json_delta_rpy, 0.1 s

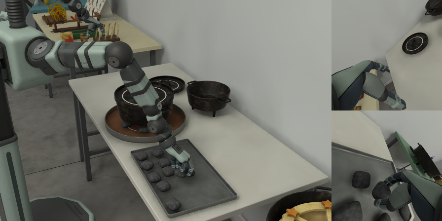R 348 -641 798, 0 0 -100, 36 -93 0, 40, tips 13 12 104, 20 65 106, 5 64 105, -8 34 50. L 570 321 1052, 1 1 -100, -100 0 -1, 81, tips 12 10 103, 20 -88 105, 5 -90 106, -9 -34 55. Base. Camera -461 -1524 1675, 57 68 -46, 77 -64 0

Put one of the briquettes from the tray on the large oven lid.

{"right": {"position": {"x": 7.9, "y": 17.9, "z": 13.7}, "rotation": {"roll": 0.2, "pitch": 0.2, "yaw": 0.8}, "grip": 0.31, "thumb": {"thumb_x": 0.1, "thumb_y": -1.0, "thumb_z": 1.0}, "index": {"index_x": 0.0, "index_y": 0.9, "index_z": 0.0}}, "left": {"position": {"x": -0.1, "y": 0.3, "z": -0.1}}}
